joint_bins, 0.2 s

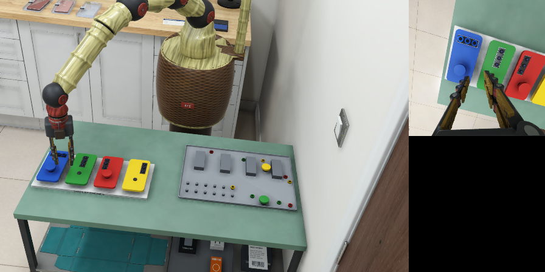R joints 29 55 20 51 0 53 -53, 707 -379 103, 1 0 -100, -40 92 -1, 37. Torso joints 300. Base. Camera 1853 207 1220, -78 -6 -62, -14 99 9

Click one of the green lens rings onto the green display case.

117 112 138 146 128 116 139 52 128 128 128 128
